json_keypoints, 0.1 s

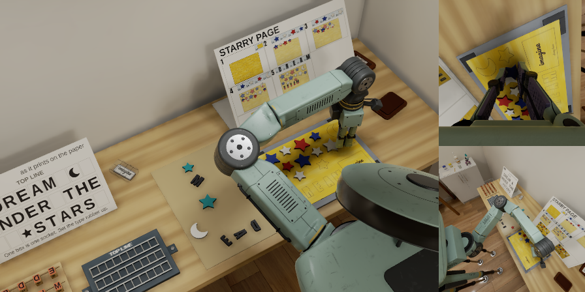R 588 -252 907, 0 1 -100, -92 38 1, 22. Base. Camera -101 448 2147, 54 -25 -80, -48 -88 -5
{"arm": {"points": [588.8, -253.0, 1027.3, 607.7, -260.2, 907.2, 568.8, -244.2, 907.5]}, "base": [0.0, 0.0, 0.000]}

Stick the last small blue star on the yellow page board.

{"arm": {"points": [591.0, -275.3, 1019.6, 608.7, -282.2, 899.7, 573.6, -268.6, 899.6]}, "base": [0.0, 0.1, 0.000]}
